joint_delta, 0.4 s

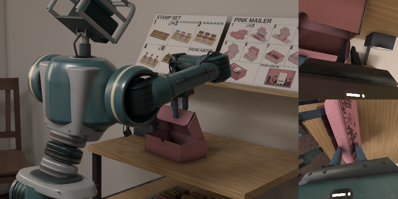R joints 104 13 -98 84 -81 85 -15, 491 -4 168, 9 1 -100, 99 -9 9, 39. L joints 63 44 -89 134 0 -86 88, 469 118 112, 89 -6 -44, 6 100 -2, 16. Torso joints 342. Base. Camera -906 -1229 567, 69 70 -18, 71 -70 2

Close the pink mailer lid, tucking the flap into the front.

R505505489537471482534489 L562575582537804496416500 B500500500
